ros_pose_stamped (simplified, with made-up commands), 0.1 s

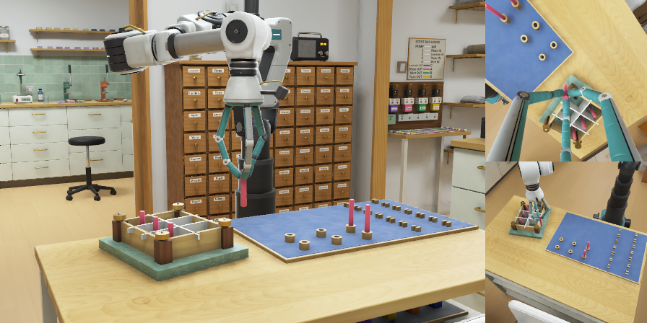R 548 -459 938, 0 0 -100, 12 -99 1, 7, tips 0 -11 198, 8 5 199, -8 5 199. Base. Camera 1464 -1134 1145, -80 58 -16, 59 81 0
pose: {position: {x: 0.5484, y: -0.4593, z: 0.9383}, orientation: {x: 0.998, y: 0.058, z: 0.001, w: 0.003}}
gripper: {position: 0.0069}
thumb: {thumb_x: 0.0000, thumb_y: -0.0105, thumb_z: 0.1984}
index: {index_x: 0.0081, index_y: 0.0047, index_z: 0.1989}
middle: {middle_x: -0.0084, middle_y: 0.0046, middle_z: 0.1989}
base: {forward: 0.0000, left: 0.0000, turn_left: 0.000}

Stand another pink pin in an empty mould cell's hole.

pose: {position: {x: 0.5195, y: -0.5210, z: 0.9343}, orientation: {x: 1.000, y: -0.008, z: -0.003, w: 0.005}}
gripper: {position: 0.0000}
thumb: {thumb_x: 0.0000, thumb_y: -0.0017, thumb_z: 0.1955}
index: {index_x: -0.0038, index_y: -0.0024, index_z: 0.1939}
middle: {middle_x: 0.0038, middle_y: -0.0022, middle_z: 0.1938}
base: {forward: -0.0001, left: 0.0001, turn_left: 0.000}
